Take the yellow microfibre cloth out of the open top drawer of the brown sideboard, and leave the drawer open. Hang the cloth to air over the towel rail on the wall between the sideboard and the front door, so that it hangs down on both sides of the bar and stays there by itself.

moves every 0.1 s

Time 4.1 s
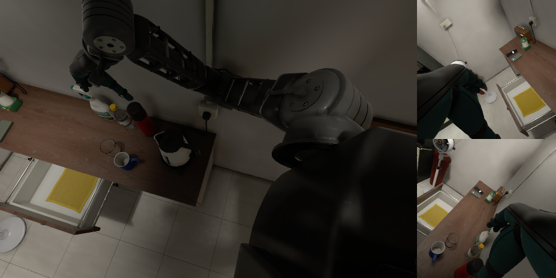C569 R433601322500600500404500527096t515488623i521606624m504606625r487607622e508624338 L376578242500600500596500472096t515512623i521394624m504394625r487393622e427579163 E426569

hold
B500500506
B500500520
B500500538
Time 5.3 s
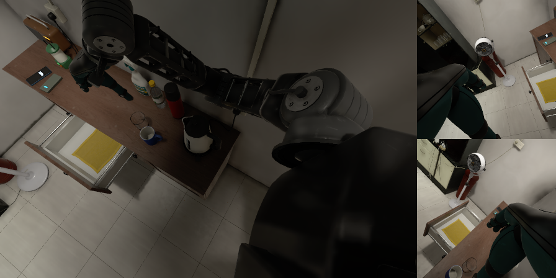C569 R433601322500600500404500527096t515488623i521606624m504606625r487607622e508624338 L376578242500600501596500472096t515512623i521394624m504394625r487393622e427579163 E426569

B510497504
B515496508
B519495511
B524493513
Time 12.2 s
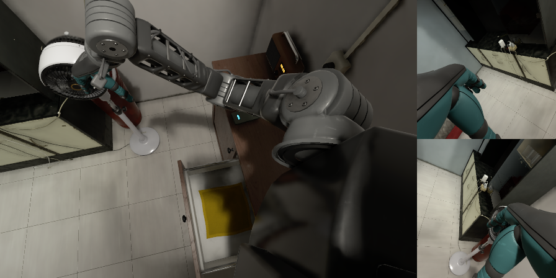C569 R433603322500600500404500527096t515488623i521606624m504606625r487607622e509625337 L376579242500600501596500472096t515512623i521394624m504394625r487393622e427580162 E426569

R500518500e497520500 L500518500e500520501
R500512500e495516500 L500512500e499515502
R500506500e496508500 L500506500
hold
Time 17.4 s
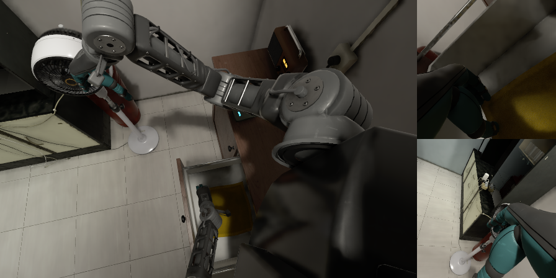C569 R433601322500600500404500527096t515488623i521606624m504606625r487607622e508624338 L493756271490599498521500402040t515480625i521425625m504424625r488424622e486645184 E426569

Li500499500
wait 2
L500500500
L500502500
L500505500
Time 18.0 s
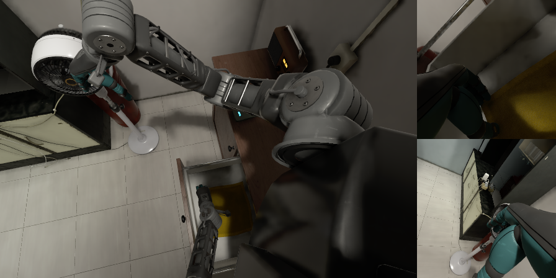C569 R433601322500600500404500527096t515488623i521606624m504606625r487607622e508624338 L492756271490599498521500402042t515481624i521425625m504425625r488424622e487645184 E426569

L501506500500501500500
L501506499
L500506500
L500506500
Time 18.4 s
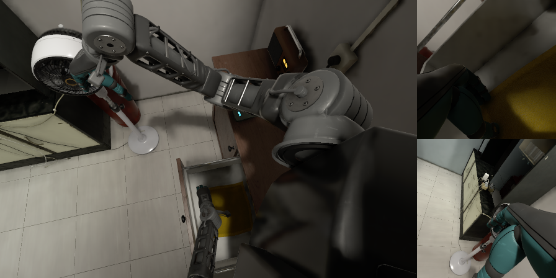C569 R433601322500600500404500527096t515488623i521606624m504606625r487607622e508624338 L493759271490599498520500402042t515481624i521425625m504425625r488424622e489645186 E426569

L500506501e510501504
L500500500e500500500
hold
hold
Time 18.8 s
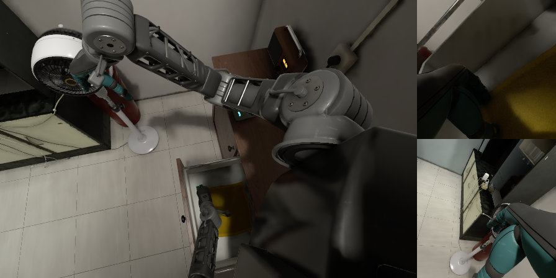C569 R433601322500600500404500527096t515488623i521606624m504606625r487607622e508624338 L493759271490599498520500402042t515482624i521425625m504425625r488424622e489646186 E426569

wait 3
Lt500499500m500501500r500501500
L500501499t500495500i500504500m500505500r500505500
L500502499
Lt500495500i500505500m500505500r500505500
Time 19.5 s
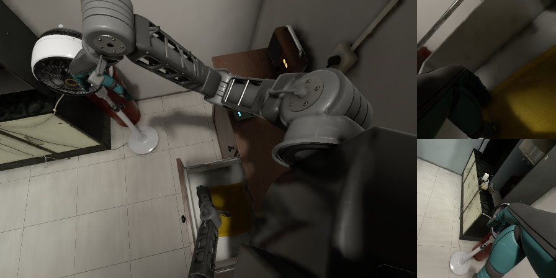C569 R433601322500600500404500527096t515488623i521606624m504606625r487607622e508624337 L493759271490599498520500402036t515479624i521427625m504429625r488428622e490646187 E426569

L500502499t500496500i500505500m500505500r500505500
Lt500496500m500505500r500505500
L500503498499500500500t500496500i500505500m500505500r500505500
Lt500495500i500505500m500505500r500505500
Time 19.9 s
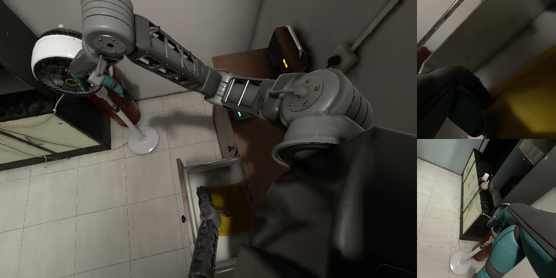C569 R433601322500600500404499527096t515488623i521606624m504606625r487607622e508624337 L493760271490599498520500402027t515475624i521431625m504434625r488434622e490646187 E426569

Lt500495500i500505500m500505500r500505500
Lt500495500i500505500m500505500r500505500
Lt500495500i500506500m500505500r500505500
Lt500495500i500506500m500505500r500505500
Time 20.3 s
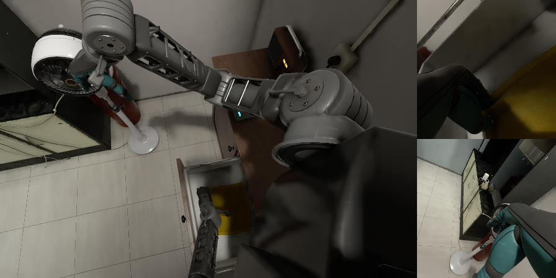C569 R433601322500600500404500527096t515488623i521606624m504606625r487607622e508624337 L493759271490599498520500402016t515469625i521436626m504441625r488440622e490645187 E426569

Lt500494500i500506500m500505500r500505500
L499503497t500494500i500506500m500505500r500505500
Lt500494500i500507500m500506500r500505500
Lt500493499i500507499m500506499r500505500
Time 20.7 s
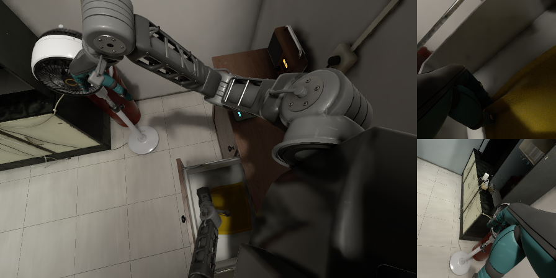C569 R433601322500600500404500527096t515488623i521606624m504606625r487607622e508624337 L493759272490599498520500402005t514464625i521442626m504446626r488447622e490645187 E426569

L500503497t501492499i500508499m500507499r500505500
L500502497t501494499i501507499r500505500
Lt501486496i500507498m501505498
L500503497t503470488i499516493m501510495
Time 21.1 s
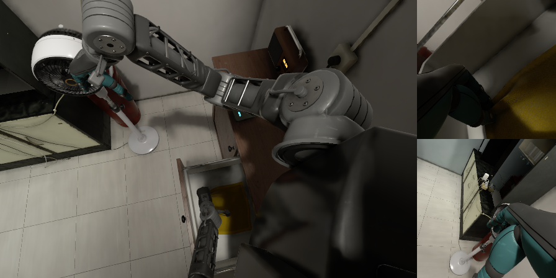C569 R433601322500600500404499527096t515488623i521606624m504606625r487607622e508624337 L493759271490599498520500402002t515464626i521447626m503449627r488453622e489645187 E426569

Lt505457478i498523488m502514492
Lt506456476i497524488
hold
hold
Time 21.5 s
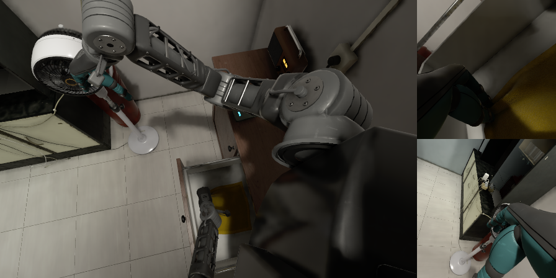C569 R433601322500600500404500527096t515488623i521606624m504606625r487607622e508624337 L493759271490599498520500402000t514462625i521447626m501450626r488453622e490645187 E426569

L500498499m504514492
L500495498
L501488499e496502486
L501480500
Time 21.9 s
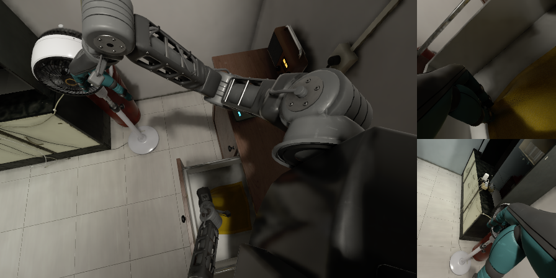C569 R433601322500600500404500527096t515488623i521606624m504606625r487607622e508624337 L493756271490599498520500402000t514462625i521447626m503449626r488453622e488646184 E426569

L504467501
L504456501
L506448501
L506445501e476492480
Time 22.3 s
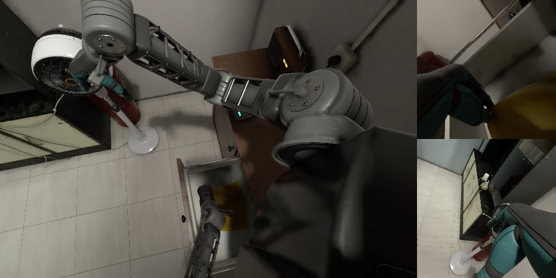C569 R433601322500600500404500527096t515488623i521606624m504606625r487607622e508624338 L495738271490599498520500402000t514462625i521447626m503449626r488453622e480645174 E426569

L507443502e477491484
L506443502e481492487
L506443502501500500500e485493489
L506443502503499500500e487493490
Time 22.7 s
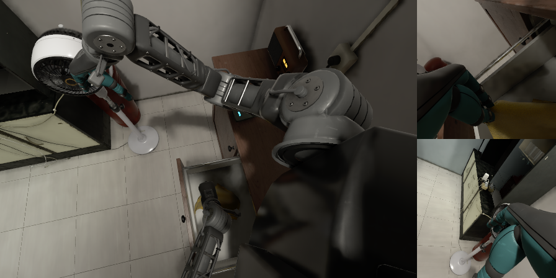C569 R433601322500600500404500527096t515488623i521606624m504606625r487607622e508624338 L497714272489599499520501402000t514462625i521447626m503449626r488453622e472641168 E426569

L504442503506499501500
L502443503510498502500
L501443504514497502500
L501444504517497502500e500498482
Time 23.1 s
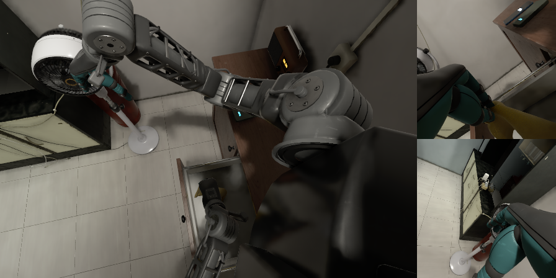C569 R433601322500600500404500527096t515488623i521606624m504606625r487607622e508624338 L498690274487598514523517404000t514461625i521447626m503449626r488453622e470640161 E426569

L500445505519497503500e500498483
L499445505519496504500e502499485
L498445505519496503500i497525487e505500486
L496447505519496503500e506500487
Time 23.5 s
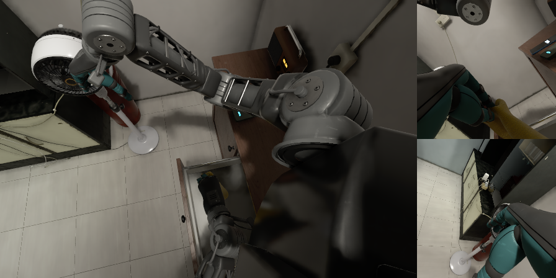C569 R433601322500600500404500527096t515488623i521606624m504606625r487607622e508624337 L497667276482590539527542413000t514461625i522446626m503448627r488453622e470639155 E426569

L491450504519495504500t506458477e505500488
L486453503519494505500e504499489
L480458502518494505500e502498488
L474462501518493505500e501497488
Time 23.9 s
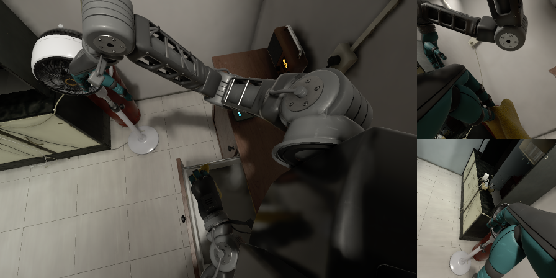C569 R433601322500600500404500527096t515488623i521606624m504606625r487607622e508624337 L490648278473576558530565430000t514460625i522446627m503448627r488453622e472639150 E426569

L467466500517492505500e500497489
L462470499517491506500e499496489
L456474498516491506500e498496490
L451477497516490506500e496496492
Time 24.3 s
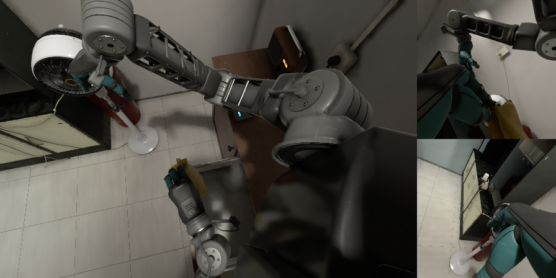C569 R433601322500600500404500527096t515488623i521606624m504606625r487607622e508624337 L473636278460559570532581451000t514459625i522446627m503447627r488453622e471637146 E426569

L449478497516489506500e495497496
L449479498516489507500e495497500
L449479498515489507500e494497503
L450480498515490506500e493498506
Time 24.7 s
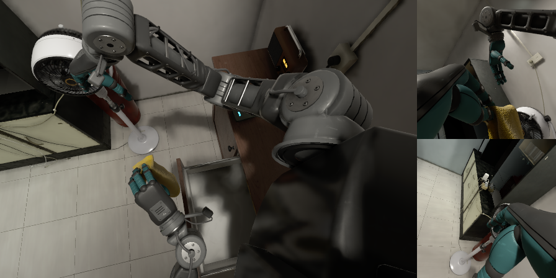C569 R433601322500600500404500527096t515488623i521606624m504606625r487607622e508624338 L451626277444539573530592474000t514459625i522446627m503447628r488453622e469636145 E426569

L456482498513491505500e492499508
L464486498511492504500e493499509
L475489499508494503500
L484493500505496502500
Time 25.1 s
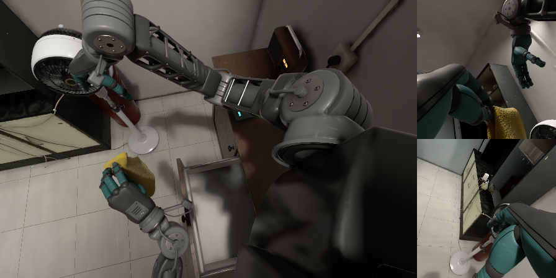C569 R433601322500600500404499527096t515488623i521606624m504606625r487607622e508624338 L438620277436525572527596490000t514458624i522446627m503446628r488453622e466635148 E426569

hold
hold
L500500499
hold
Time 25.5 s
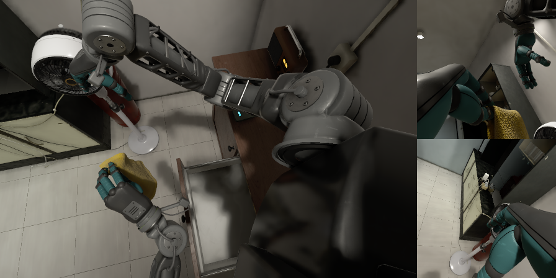C569 R433601322500600500404500527096t515488623i521606624m504606625r487607622e508624338 L436620277435524572527596491000t514458624i522446627m503446628r488453622e466635149 E426569

L500500500
hold
hold
hold
